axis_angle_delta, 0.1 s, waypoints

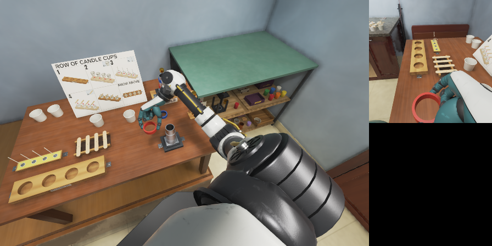R 446 -242 166, -38 43 -82, 75 66 0, 34, tips 15 13 124, 15 81 125, 6 44 64, -10 41 57, -22 41 52. Base. Head -45 52. Camera 46 -57 721, 44 -43 -79, -70 -71 0

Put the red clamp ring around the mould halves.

position: -3.7 -6.7 0.1; rotation: 0.03 0.04 -1.00 14.0; gripper: 1.9; thumb: 0.1 1.5 -0.2; index: 0.2 -1.5 -0.2; middle: 0.0 0.1 -0.1; ring: -0.1 0.1 -0.1; little: 0.0 0.0 0.0
base: 0.1 0.0 -0.1
head: 0.2 0.0
